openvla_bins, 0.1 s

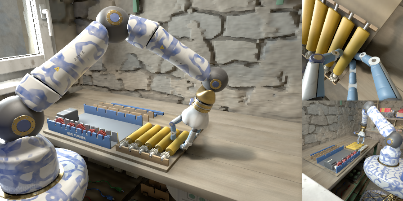R 109 145 805, -31 82 48, 81 49 -32, 25, tips 0 -35 147, 11 7 148, -12 7 147. Base. Camera 433, -3 -95 -32

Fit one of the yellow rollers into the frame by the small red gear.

128 128 128 128 128 128 38 128 128 128 127 127 128 128 128 128 128 128 128
